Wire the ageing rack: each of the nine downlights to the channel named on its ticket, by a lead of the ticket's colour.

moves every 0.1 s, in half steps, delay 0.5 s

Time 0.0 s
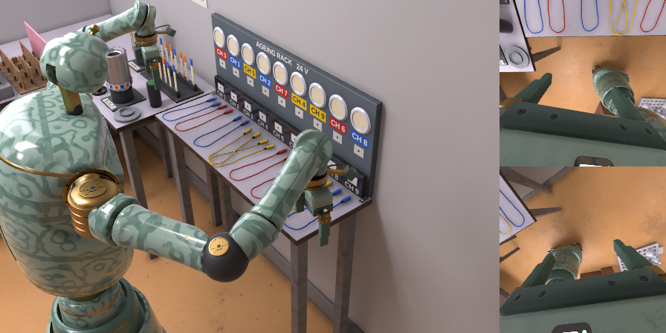C537 R518728486500600500537500407110e473697435 L405720655500600500537500407110e338694661

hold
R499492498 L497494500
R497478500e496478501 L497480500e500486500
R497460500e491458501 L499462498e502472499
R497446500500500497500e490444503 L499446498502500499500e504464499
R496444498e491444504 L499442498e504458499
R500448500e492446506 L500446500e502454499
R501452502e493446507 L500450500e500452497
R500458500e492450506 L500456500e502456499
R500468500e492456506 L502466499e498456497
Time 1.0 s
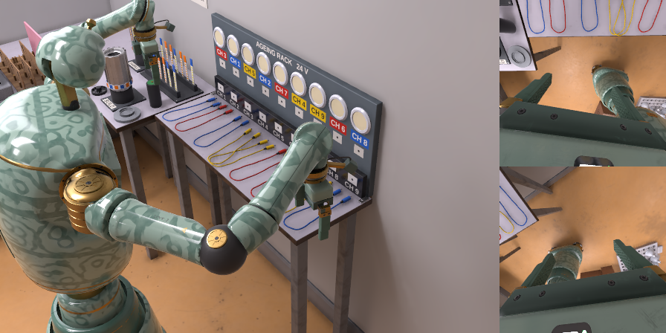C537 R517720486501600500537499407110e471689436 L404713655500600500537500407110e339689661

R502484499501500502500e495474504 L502484499e496468498
hold
R500502500 L501500502
hold
hold
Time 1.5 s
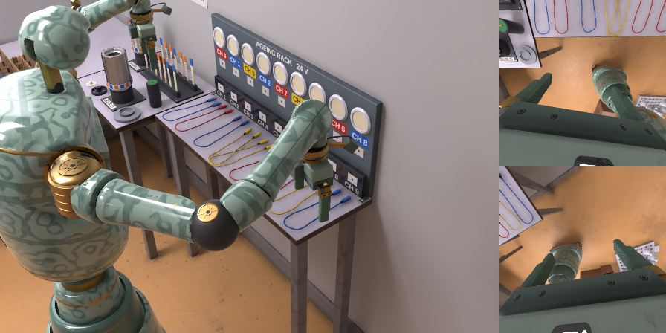C537 R518709486501600500537499407110e470678437 L404702655500600500537500407110e340680660

hold
hold
R500502503500496500500
R497508510504488499500
R496512518509482499500
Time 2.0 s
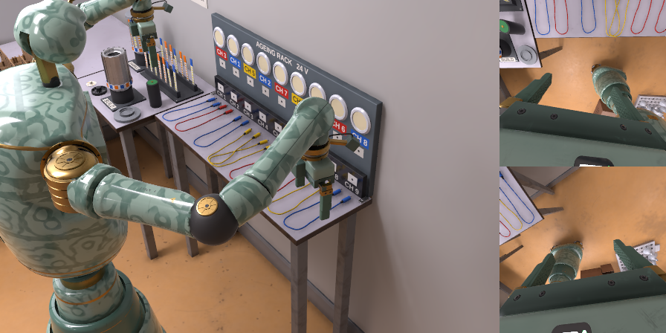C537 R518708486501600500537500407110e469675438 L405701655500600500537500407110e339676660

R495514524513476501500e496512495
R492518533517468500500e496512495
R488522541522462496500e496514491
R485522551526458496500e496518491
R481522558533456494500e495524489
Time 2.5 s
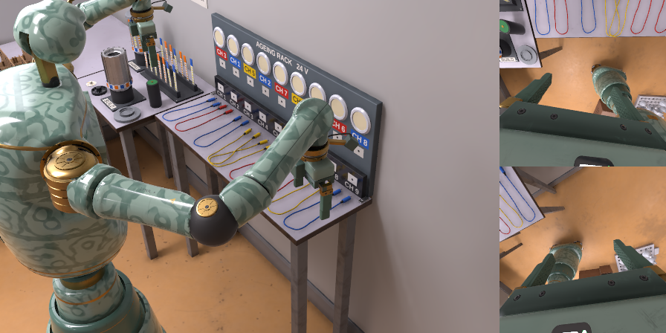C537 R518710488501600503544502410110e469676437 L405701655500600500537500407110e339676660

R478516568540454493500e492530489
R471512576546454492500e491530487
R466502579552456490500e487532485
R462492584559460487500e485534483
R461476585565464485500e484534482
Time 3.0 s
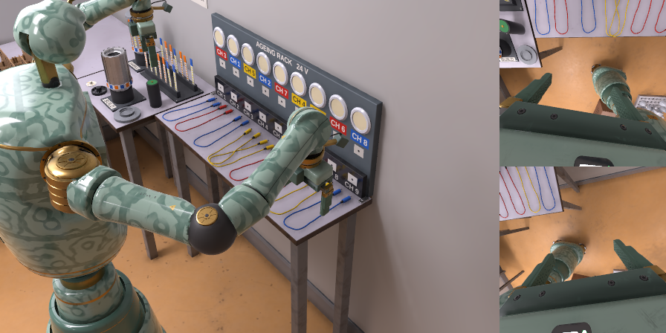C537 R514715500499597523572517433110e468680436 L405701655500600500537500407110e339676660

R461462585569472482500e483534480
R465446577571482483500e480536480
R472434567574492483500e478536479
R485426551574502486500e475534479
R500420534572514487500e474532477
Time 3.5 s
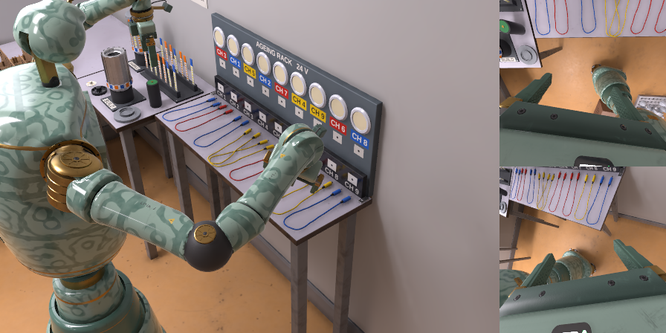C537 R507716519492580559592529473110e466687433 L405701655500600500537500407110e339676660

R516422515566526489500e472532476
R530432498558538495500e471532477
R546446479550546501500e469528478
R557466463540554503500e469526478
R562492450527558510500e469524478
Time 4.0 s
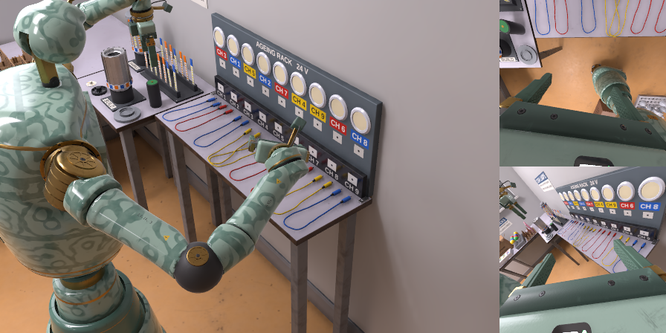C537 R500699537495526597598521499110e460697427 L405701655500600500537500407110e339676660

R563518440515560517500e469522478
R558542433502558520500e470518479
R547566429490556524500e470516480
R534586428481550528500e472514481
R516600429471544531500e473510483
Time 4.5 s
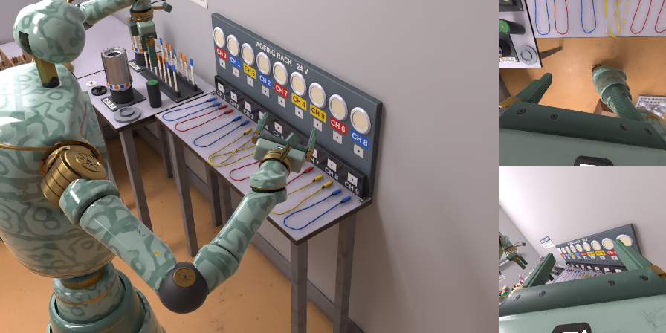C537 R510687533530488595593525473110e454702422 L405701655500600500537500407110e339676660

R500606431465536533500e474506482
R482608434461530535500e475506483
R467606437459522535500e479504485
R456598443457514533500e481500487
R450588448459508532500e482500488
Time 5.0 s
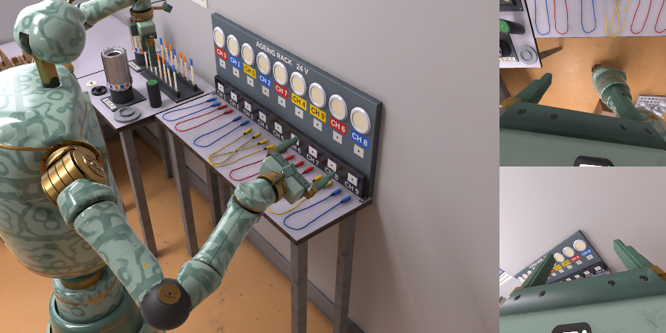C537 R523705514575507566560537429110e445707416 L405701655500600500537500407110e339676660

R446578450461504531500e485500489
R446568455464500529500e487500489
R449556463469496525500e490500493
R454542467472496520500e491500494
R458532473477496516500e492500496
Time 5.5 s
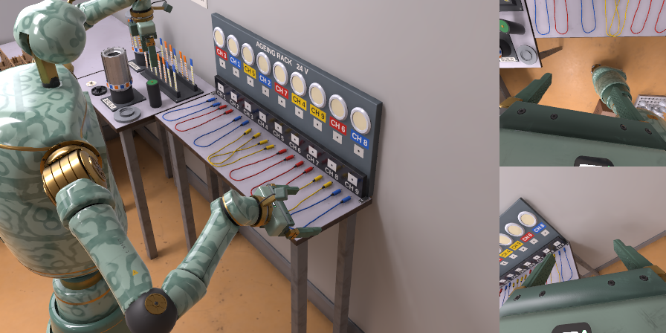C537 R515731499577549542536522409110e439707412 L405701655500600500537500407110e339676660

R469524481483496515500e495500496
R478516486490496510500e496500498
R490508493494498505500e499500498
R496502498
hold
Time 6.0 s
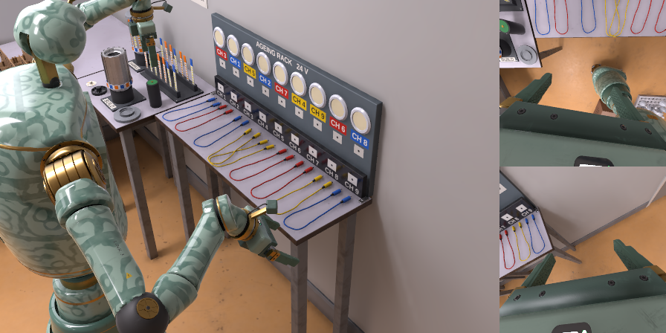C537 R502745489564572527535503406110e436707409 L405701655500600500537500407110e339676660

hold
hold
hold
B503502502
B507506505
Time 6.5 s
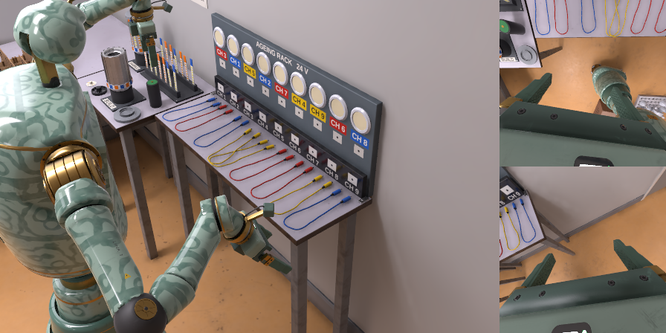C537 R500747487560577523537500407110e436707409 L405701655500600500537500407110e339676660

B511510508
L501502504498500501500 B515513510
B518516513
B522519516
L500500500 B525522518
B528525519
B529527521
